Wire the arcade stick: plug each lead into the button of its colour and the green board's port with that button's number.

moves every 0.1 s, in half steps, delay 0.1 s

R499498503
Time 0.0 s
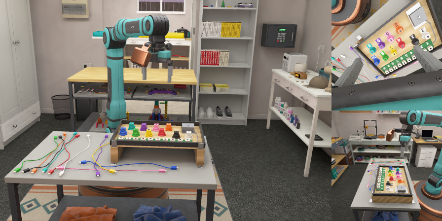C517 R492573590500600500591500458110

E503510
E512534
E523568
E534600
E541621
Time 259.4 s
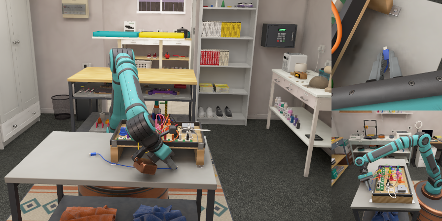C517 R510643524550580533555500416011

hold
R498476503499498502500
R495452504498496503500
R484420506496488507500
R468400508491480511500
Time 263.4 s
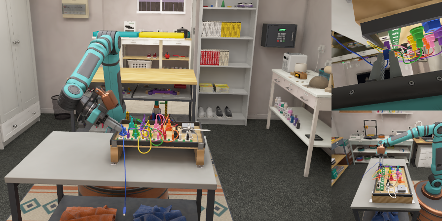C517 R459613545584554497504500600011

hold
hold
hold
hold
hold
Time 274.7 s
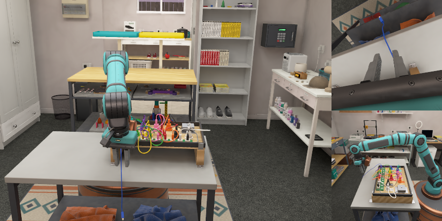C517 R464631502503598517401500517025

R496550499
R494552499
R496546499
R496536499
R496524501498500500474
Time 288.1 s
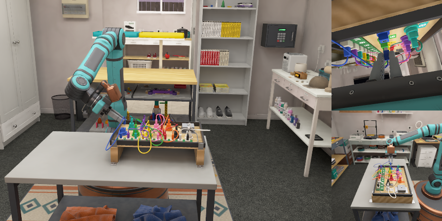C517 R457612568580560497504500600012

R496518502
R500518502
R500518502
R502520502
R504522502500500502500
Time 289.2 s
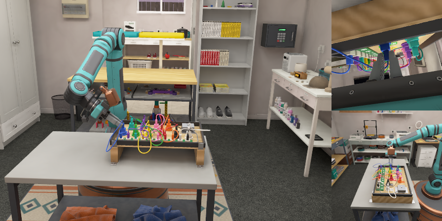C517 R456617568581559497504501600011

hold
hold
hold
R500494502500500500510
hold
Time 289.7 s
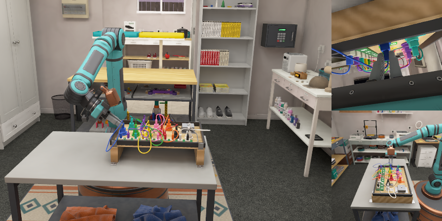C517 R456617568580560497504500600011

hold
hold
R498496502
R488482502
R476462503
R462438503
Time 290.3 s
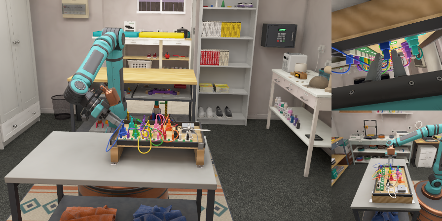C517 R456616568580560497504500600021

R452416504
R446398506
R446388506498500500538
R452392506
R462406503
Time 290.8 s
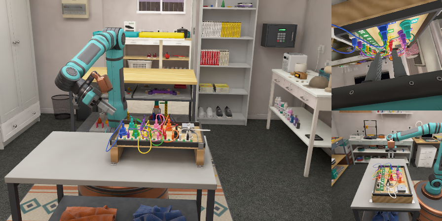C517 R447601568580560497504500600032

R472430503
R482452503
R490472502
R496486502
hold
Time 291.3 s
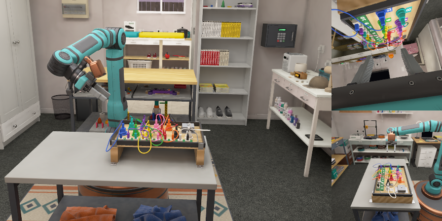C517 R441587569580560497504500600059

hold
hold
hold
hold
hold
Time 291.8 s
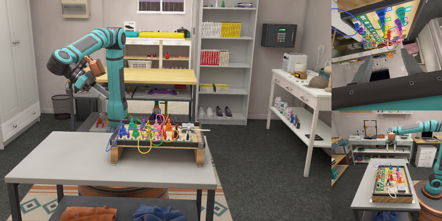C517 R441587569580560497504500600059

hold
hold
hold
hold
hold
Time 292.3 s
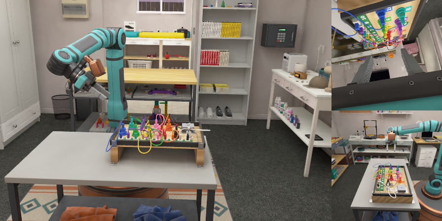C517 R441587569580560497504500600059

done
